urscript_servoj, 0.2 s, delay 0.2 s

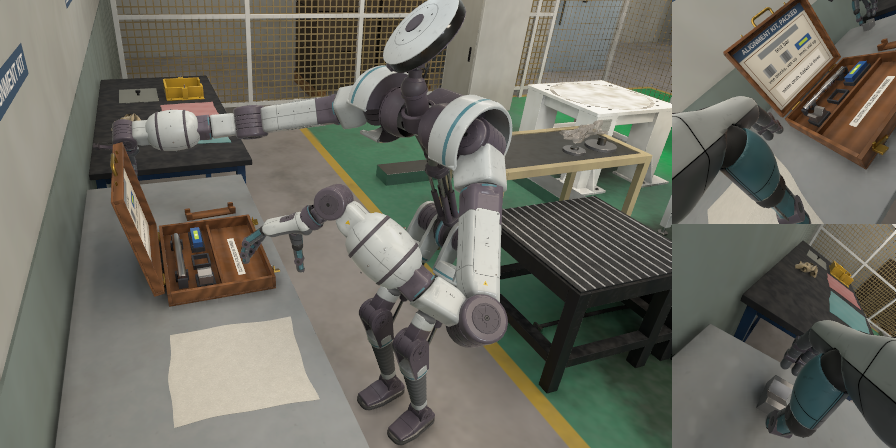R joints 84 52 -47 36 28 -85 88, 720 -889 66, -1 1 -100, -32 -95 -1, 70, tips 21 13 153, 30 103 155, 5 103 155. L joints 56 38 -37 132 42 -79 21, 595 46 176, 14 -10 -98, -76 63 -18, 119, tips 22 14 152, 30 -130 154, 6 -130 154. Torso joints 478. Base. Camera 1147 1071 950, -51 -70 -49, -82 57 4
servoj([1.4641, 0.9148, -0.8230, 0.6212, 0.4894, -1.4830, 1.5434]) # right
rq_move(106) # right
set_thumb([0.021, 0.013, 0.153]) # right
set_index([0.030, 0.103, 0.155]) # right
set_middle([0.005, 0.103, 0.155]) # right
servoj([0.9798, 0.6638, -0.6399, 2.3027, 0.7414, -1.3775, 0.3649]) # left
rq_move(0) # left
set_thumb([0.022, 0.014, 0.152]) # left
set_index([0.030, -0.130, 0.154]) # left
set_middle([0.006, -0.130, 0.154]) # left
set_torso([0.478])
set_base([0.000, 0.000, 0.0000])

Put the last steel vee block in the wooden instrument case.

servoj([1.4525, 0.8892, -0.8208, 0.5701, 0.4769, -1.4372, 1.5476]) # right
set_index([0.030, 0.102, 0.155]) # right
set_middle([0.006, 0.102, 0.155]) # right
servoj([0.9796, 0.6638, -0.6396, 2.3023, 0.7420, -1.3766, 0.3646]) # left
set_base([0.000, 0.000, -0.0003])
